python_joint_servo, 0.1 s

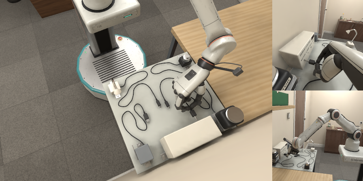R joints -26 49 83 145 -72 7, 749 130 839, 49 -5 -87, -11 -99 -1, 0, tips 25 54 155, 26 75 157, 9 63 93, -14 60 83, -31 58 75. Torso joints 516. Base. Camera 828 -164 1537, -34 17 -92, 45 89 0
arm.servo_j([-0.460, 0.861, 1.456, 2.531, -1.256, 0.122])
arm.gripper.move(0.000)
arm.move_thumb(0.025, 0.054, 0.155)
arm.move_index(0.026, 0.075, 0.157)
arm.move_middle(0.009, 0.063, 0.093)
arm.move_ring(-0.014, 0.060, 0.083)
arm.move_little(-0.031, 0.058, 0.075)
torso.move(0.516)
base.move(0.000, 0.000, 0.000)

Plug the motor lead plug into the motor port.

arm.servo_j([-0.456, 0.870, 1.438, 2.535, -1.259, 0.114])
arm.move_thumb(0.025, 0.059, 0.153)
arm.move_index(0.027, 0.071, 0.155)
arm.move_little(-0.030, 0.058, 0.076)
